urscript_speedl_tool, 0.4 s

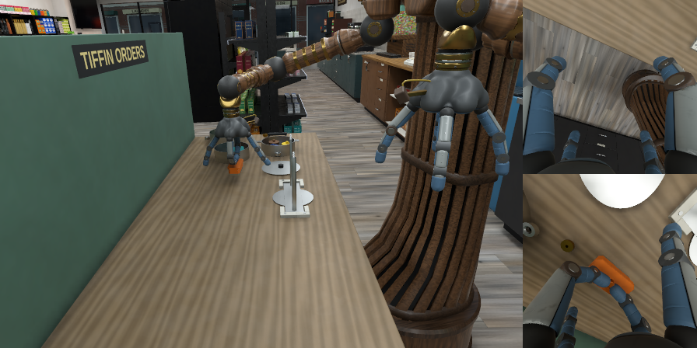R -121 460 1256, 0 100 -1, -13 -1 -99, 7, tips 0 -13 162, 124 0 174, 0 14 162, -116 0 177. L 344 259 665, 0 100 0, -91 0 41, 195, tips 0 110 179, 110 0 179, 0 -110 179, -110 0 179. Base. Camera 537, -2 38 93, 100 5 0

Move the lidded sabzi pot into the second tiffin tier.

speedl(in_tool([0.001, -0.001, -0.014, 0.00, 0.00, 0.00]), a=5) # right
rq_move(255) # right
set_thumb([0.000, 0.000, 0.000]) # right
set_index([0.000, 0.000, 0.000]) # right
set_middle([0.000, 0.000, 0.000]) # right
set_ring([0.000, 0.000, 0.000]) # right
speedl(in_tool([0.000, 0.000, 0.000, 0.00, 0.00, 0.00]), a=5) # left
rq_move(0) # left
set_thumb([0.000, 0.000, 0.000]) # left
set_index([0.000, 0.000, 0.000]) # left
set_middle([0.000, 0.000, 0.000]) # left
set_ring([0.000, 0.000, 0.000]) # left
set_base([0.000, 0.000, 0.000])
